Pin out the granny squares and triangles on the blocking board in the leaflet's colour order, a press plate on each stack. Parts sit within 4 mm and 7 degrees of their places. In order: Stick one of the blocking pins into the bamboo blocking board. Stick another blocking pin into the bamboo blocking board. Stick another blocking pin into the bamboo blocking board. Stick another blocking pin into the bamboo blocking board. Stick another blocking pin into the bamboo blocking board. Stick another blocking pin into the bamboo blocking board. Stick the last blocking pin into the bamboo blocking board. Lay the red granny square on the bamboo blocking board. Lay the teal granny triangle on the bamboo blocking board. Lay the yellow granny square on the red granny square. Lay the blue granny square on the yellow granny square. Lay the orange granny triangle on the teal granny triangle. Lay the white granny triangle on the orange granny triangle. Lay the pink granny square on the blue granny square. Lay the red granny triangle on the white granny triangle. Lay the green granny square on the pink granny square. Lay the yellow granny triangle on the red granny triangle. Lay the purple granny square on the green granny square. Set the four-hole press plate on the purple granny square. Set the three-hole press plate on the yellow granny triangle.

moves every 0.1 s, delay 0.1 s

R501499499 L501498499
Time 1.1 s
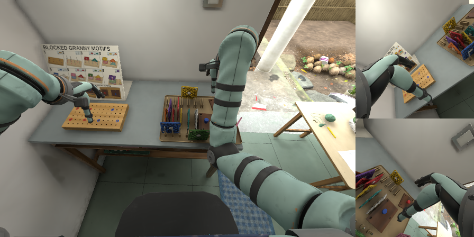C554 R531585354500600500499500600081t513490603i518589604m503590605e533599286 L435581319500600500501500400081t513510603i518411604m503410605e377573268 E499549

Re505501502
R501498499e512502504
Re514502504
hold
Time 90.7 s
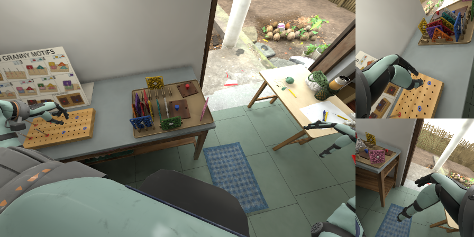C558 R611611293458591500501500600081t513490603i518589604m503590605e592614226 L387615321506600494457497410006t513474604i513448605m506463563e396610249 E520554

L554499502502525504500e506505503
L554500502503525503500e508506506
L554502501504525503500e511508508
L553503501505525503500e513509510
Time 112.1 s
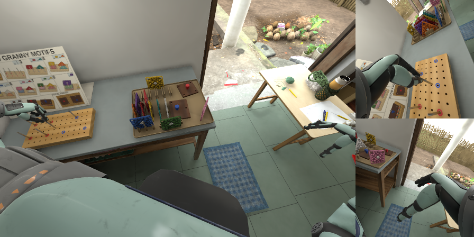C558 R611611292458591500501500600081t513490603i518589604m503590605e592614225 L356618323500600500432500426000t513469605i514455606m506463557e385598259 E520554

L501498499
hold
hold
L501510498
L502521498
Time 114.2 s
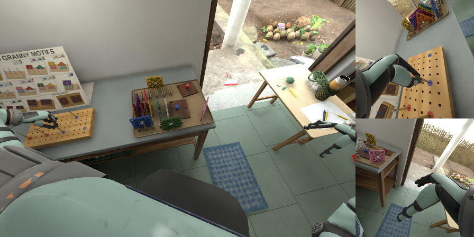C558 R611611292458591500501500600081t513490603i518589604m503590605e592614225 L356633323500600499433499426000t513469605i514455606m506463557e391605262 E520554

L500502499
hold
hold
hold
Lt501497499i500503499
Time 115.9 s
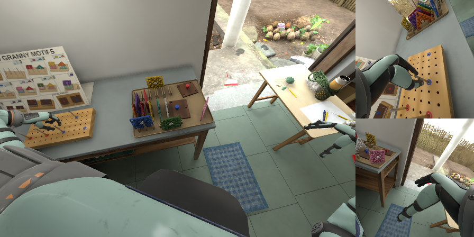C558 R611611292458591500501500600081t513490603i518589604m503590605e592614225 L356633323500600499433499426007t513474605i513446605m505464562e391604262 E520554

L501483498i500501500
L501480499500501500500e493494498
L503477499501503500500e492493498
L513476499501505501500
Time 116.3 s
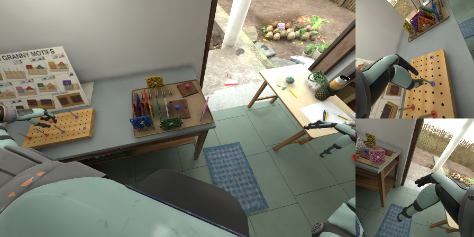C558 R611611292458591500501500600081t513490603i518589604m503590605e593614225 L357625323499600500431499427006t513474605i513447605m505464562e388602261 E520554

L528477499501509502500
L542480499502512501500
L553484499502513501500e505505487
L560488500502514501500e509509491
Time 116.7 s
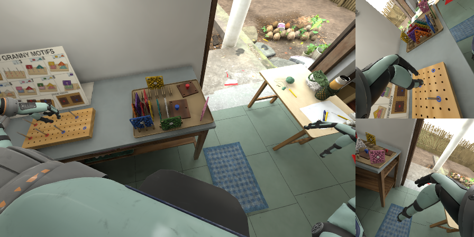C558 R611611293458591500501500600081t513490603i518589604m503590605e593614226 L374617323495600502421498439006t513474605i513447605m505464562e388603254 E520554

L562492500503514501500e509509493
L563495500503514500500e511510496
L562497500502513499500e513511502
L562499500503513499500e515512506
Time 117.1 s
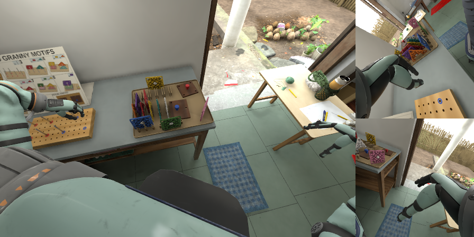C558 R611611293458591500501500600081t513490603i518589604m503590605e592614226 L401615324494600507410497457006t513474605i513447605m505464562e393607253 E520554

L562500500503513500500e517514508
L562501501503513500500e519514512
L562504501503513499500e523515514
L561507501503513499500e529517514
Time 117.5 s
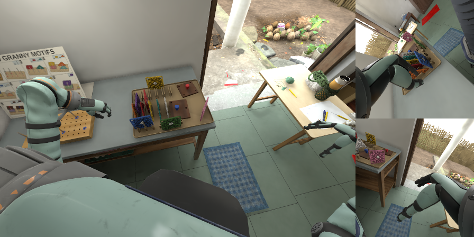C558 R611611293458591500501500600081t513490603i518589604m503590605e592614225 L429616324494599513403498475006t513474605i513447605m505464562e401613257 E520554

L559509501504514499500e534517513
L553512501504514499500e537517509
L543516501504512499500e538516504
L530518501503509499500e534513499
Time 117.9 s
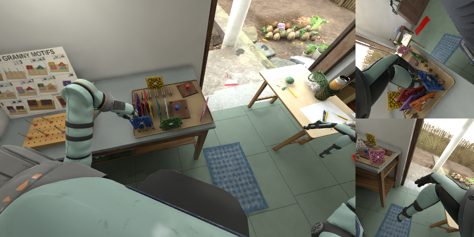C558 R611611292458591500501500600081t513490603i518589604m503590605e592614225 L450621325497598518400499493006t513474605i513447605m505464562e413619261 E520554

L515517501502506499500e526509495
L504512501501503499500
L500505500
hold
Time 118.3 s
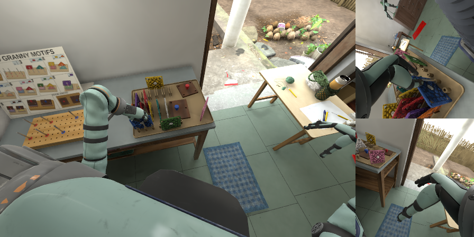C558 R611611292457591500501500600081t513490603i518589604m503590605e592614225 L456628326500598520400500500006t513474605i513447605m505464562e424623260 E520554

hold
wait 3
L499499499
L498500500
hold
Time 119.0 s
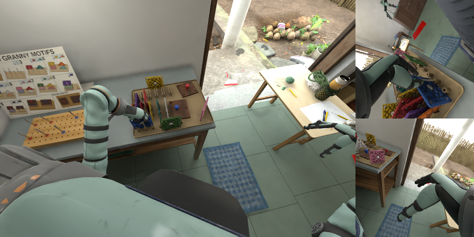C558 R611611292457590500501500600081t513490603i518589604m503590605e592614225 L456628326500598520400500500006t513474605i513447605m505464562e424623260 E520554

hold
hold
L499504499501501500500e500500497
L499511500e499500494
L499512501e499500494
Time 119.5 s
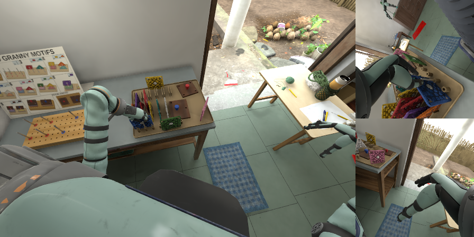C558 R611611292457590500501500600081t513490603i518589604m503590605e592614225 L455630326500598521400500501006t513474605i513447605m505464562e424623258 E520554

L499511501e501500495
L499508500e500500496
L499505499e497500497
L500502499
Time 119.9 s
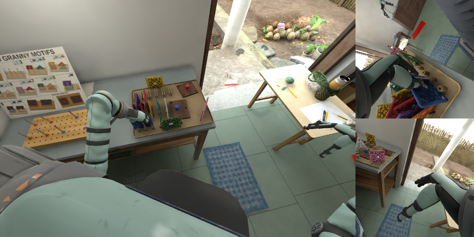C558 R611611292457590500501500600081t513490603i518589604m503590605e592614225 L455635327500598521400500501006t513474605i513447605m505464562e423623256 E520554

hold
hold
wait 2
Lt500495500i500505500
L500499500
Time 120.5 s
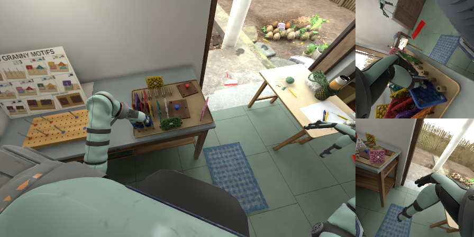C558 R611611292457591500501500600081t513490603i518589604m503590605e592614225 L455636327500598521400500501005t513473605i513448605m505464562e423623256 E520554

Lt500495500i501505500
Lt500495500i501506500
Lt500495500i501505500
Lt500498499i500503499
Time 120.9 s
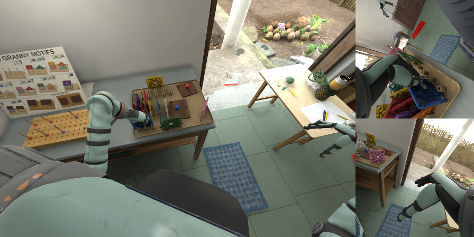C558 R611611292457590500501500600081t513490603i518589604m503590605e592614225 L456636327500598521400500501000t513469605i514453606m505464562e424623256 E520554

Lt501495498i501505498m500500499
Lm501500497
L499494500t501493498i501506498
L499487499m500500497
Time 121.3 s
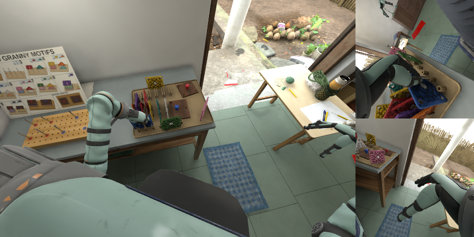C558 R611611292457590500501500600081t513490603i518589604m503590605e592614225 L455635327500598521400500501000t513468605i514454606m505464560e423623257 E520554

L500477499
L499467499e476490519
L498457499m500500498e469484525
L496448500e461475532
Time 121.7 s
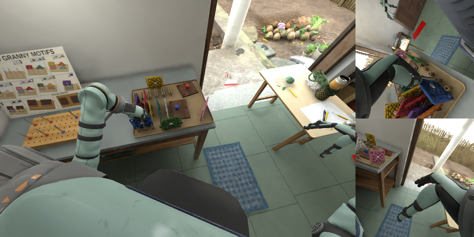C558 R611611292457590500501500600081t513490603i518589604m503590605e592614225 L455621327500598521400499501000t513468605i514454606m505463558e412618265 E520554

L482452500e457471525
L461465499500499499500e459473506
L446478499e465477490
L440487499499499500500e472481482
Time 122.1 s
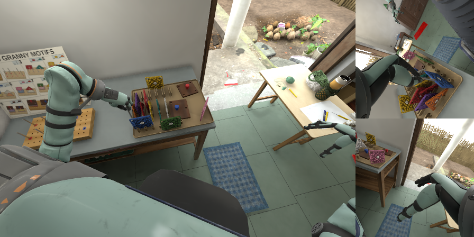C558 R611611292457590500501500600081t513490603i518589604m503590605e592614225 L444606327500598522400500500000t513468605i514454606m505463557e398608270 E520554

L438493499499498500500e477484480
L438498499e481486481
L438501500500499501500e484487483
L438504500500499501500e487487486
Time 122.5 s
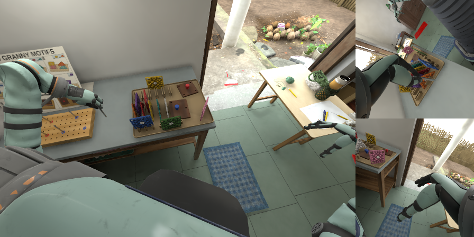C558 R611611292457590500501500600081t513490603i518589604m503590605e592614225 L413604327500598521400501498000t513468605i514454606m505463557e386600260 E520554

L439509499500499501500e486485486
L441512499500498501500
L448516498
L459521498e496495496
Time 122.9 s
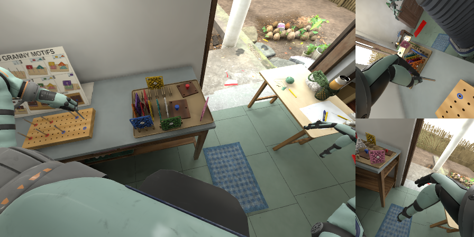C558 R611611293458591500501500600081t513490603i518589604m503590605e592614225 L388610328501598521400501496000t513468605i514454606m505463557e381594257 E520554

L473521498500499501500
L487518498
L496513499
hold
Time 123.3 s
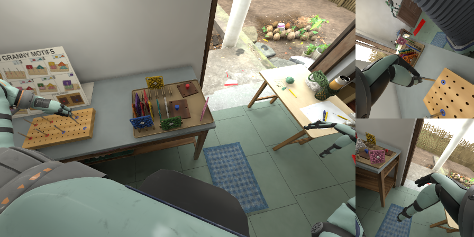C558 R611611293458591500501500600081t513490603i518589604m503590605e592614225 L381618327500598521400501496000t513468605i514454606m505463557e382595256 E520554

L500500498
L500499498500499501500
hold
hold
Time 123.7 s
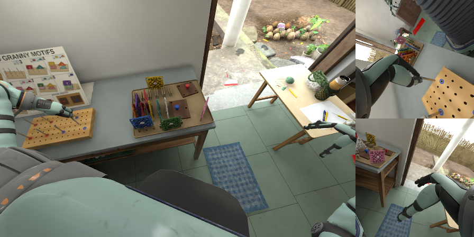C558 R611611293458591500501500600081t513490603i518589604m503590605e592614225 L381619327499598520400500495000t513468605i514454606m505463557e383596256 E520554

hold
hold
L501498499
hold
L501498498
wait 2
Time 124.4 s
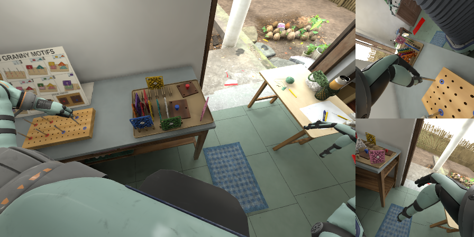C558 R611611293458591500501500600081t513490603i518589604m503590605e592614225 L381619327499598520400500495000t513468605i514454606m505463557e383596256 E520554

hold
L500510499
L499521498
L499519498
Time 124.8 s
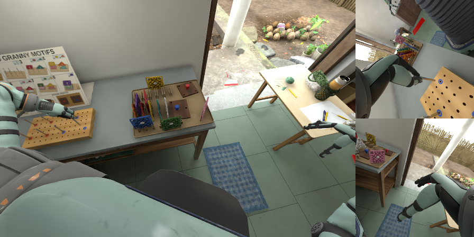C558 R611611293458591500501500600081t513490603i518589604m503590605e592614225 L381624327499598520400500495000t513468605i514454606m505463557e385599256 E520554

L501512499
L502507501
L502505501
L501503500
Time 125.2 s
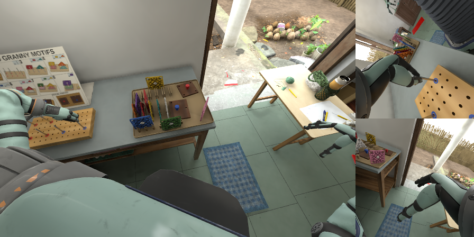C558 R611611293458591500501500600081t513490603i518589604m503590605e592614225 L381629328499598520400500495000t513468605i514454606m505463557e387602257 E520554

L501502500e505505503
hold
L500499499
hold
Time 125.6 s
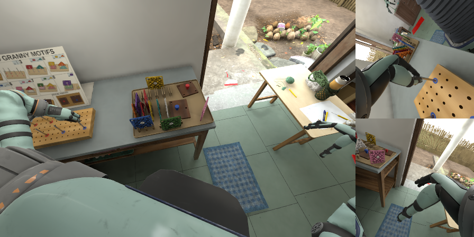C558 R611611292458591500501500600081t513490603i518589604m503590605e592614225 L381630328499598520400500495000t513468605i514454606m505463557e389603258 E520554

hold
hold
L499502498
L498506497
L497506497
